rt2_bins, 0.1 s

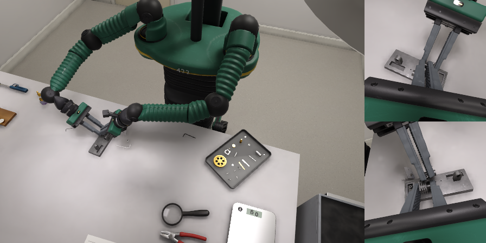R 464 -325 41, 4 75 -66, 100 -5 0, 24. L 473 -301 63, 12 -70 -70, -98 -17 0, 6. Base. Camera 893 231 985, -53 -18 -83, -33 95 0

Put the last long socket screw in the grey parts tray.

0 128 128 128 128 128 128 212 128 129 134 128 128 128 244 128 128 128
